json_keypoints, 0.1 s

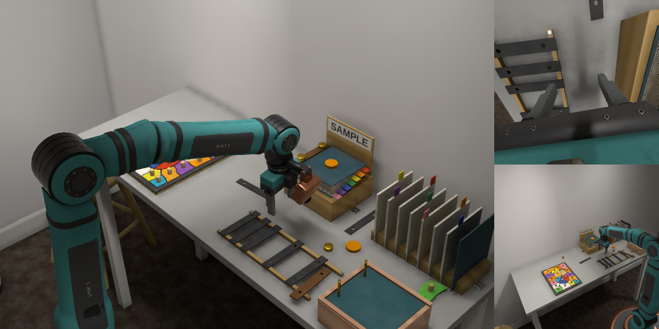R 642 -80 71, 5 1 -100, 100 8 5, 73. Base. Camera -379 -1063 1212, 55 60 -58, 72 -70 -4
{"arm": {"points": [635.6, -81.3, 190.4, 595.2, -83.2, 68.2, 687.8, -76.1, 72.9]}, "base": [0.0, 0.0, 0.000]}

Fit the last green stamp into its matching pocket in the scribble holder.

{"arm": {"points": [641.1, -168.2, 190.1, 601.7, -170.0, 67.6, 694.4, -165.4, 73.0]}}
